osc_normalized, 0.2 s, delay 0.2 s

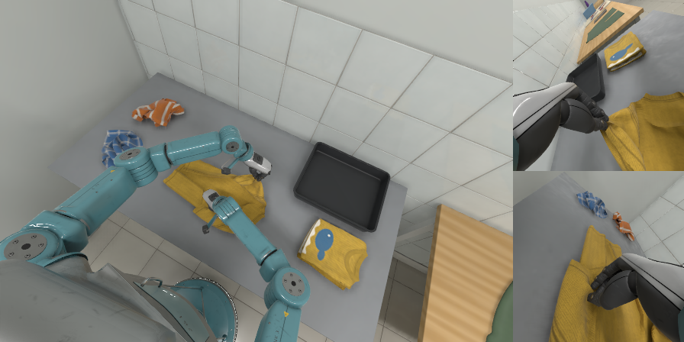R 435 175 802, 0 1 -100, 34 94 1, 6, tips 15 36 125, 21 59 125, 4 55 125. L 606 87 908, 0 0 -100, -50 87 0, 0, tips 12 -41 125, 22 -48 125, 4 -49 125. Base. Camera 249 -99 1692, 42 23 -88, 60 -80 7

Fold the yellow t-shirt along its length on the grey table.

[0.000, 0.000, 0.000, 0.000, 0.000, 0.000, 1.00, 0.000, 0.017, 0.001, 0.000, -0.023, 0.001, 0.000, -0.020, 0.001, 0.000, 0.000, 0.000, 0.000, 0.000, 0.000, 1.00, 0.000, 0.000, 0.000, 0.000, 0.000, 0.000, 0.000, 0.000, 0.000, 0.000, 0.000, 0.000]
